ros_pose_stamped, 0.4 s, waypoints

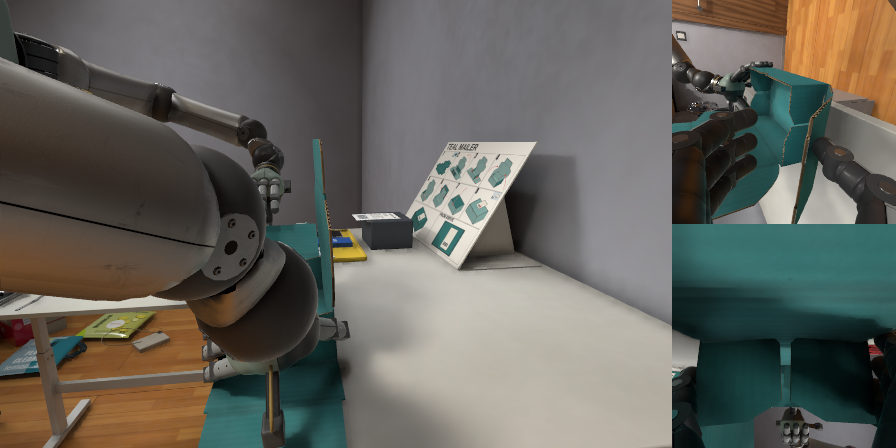R 515 -98 31, 0 80 -60, -100 -5 -7, 126, tips 0 -80 142, 23 81 142, 0 81 142, -23 79 143. L 482 208 122, -1 -89 -46, 1 46 -89, 47, tips 0 34 145, 23 -31 147, 0 -31 147, -23 -31 147. Base. Camera 538 -509 269, 12 97 -22, 99 -12 -1
right_pose: {position: {x: 0.5146, y: -0.0981, z: 0.0313}, orientation: {x: -0.660, y: 0.604, z: 0.299, w: 0.330}}
right_gripper: {position: 0.1261}
right_thumb: {thumb_x: 0.0000, thumb_y: -0.0795, thumb_z: 0.1419}
right_index: {index_x: 0.0230, index_y: 0.0810, index_z: 0.1425}
right_middle: {middle_x: 0.0000, middle_y: 0.0811, middle_z: 0.1417}
right_ring: {ring_x: -0.0230, ring_y: 0.0786, ring_z: 0.1426}
left_pose: {position: {x: 0.4821, y: 0.2076, z: 0.1217}, orientation: {x: -0.005, y: -0.853, z: 0.522, w: 0.001}}
left_gripper: {position: 0.0474}
left_thumb: {thumb_x: 0.0000, thumb_y: 0.0340, thumb_z: 0.1452}
left_index: {index_x: 0.0230, index_y: -0.0312, index_z: 0.1470}
left_middle: {middle_x: 0.0000, middle_y: -0.0311, middle_z: 0.1468}
left_ring: {ring_x: -0.0230, ring_y: -0.0311, ring_z: 0.1467}
base: {forward: 0.0000, left: 0.0000, turn_left: 0.000}

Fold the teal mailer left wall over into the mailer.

right_pose: {position: {x: 0.5134, y: -0.0974, z: 0.0296}, orientation: {x: -0.664, y: 0.601, z: 0.300, w: 0.328}}
right_thumb: {thumb_x: 0.0000, thumb_y: -0.0814, thumb_z: 0.1415}
right_index: {index_x: 0.0230, index_y: 0.0830, index_z: 0.1407}
right_middle: {middle_x: 0.0000, middle_y: 0.0819, middle_z: 0.1407}
right_ring: {ring_x: -0.0230, ring_y: 0.0805, ring_z: 0.1409}
left_pose: {position: {x: 0.5102, y: 0.1488, z: 0.1417}, orientation: {x: -0.006, y: -0.823, z: 0.567, w: 0.002}}
left_gripper: {position: 0.0379}
left_thumb: {thumb_x: 0.0000, thumb_y: 0.0277, thumb_z: 0.1436}
left_index: {index_x: 0.0230, index_y: -0.0279, index_z: 0.1458}
left_middle: {middle_x: 0.0000, middle_y: -0.0277, middle_z: 0.1456}
left_ring: {ring_x: -0.0230, ring_y: -0.0278, ring_z: 0.1456}
base: {forward: -0.0003, left: -0.0005, turn_left: 0.000}
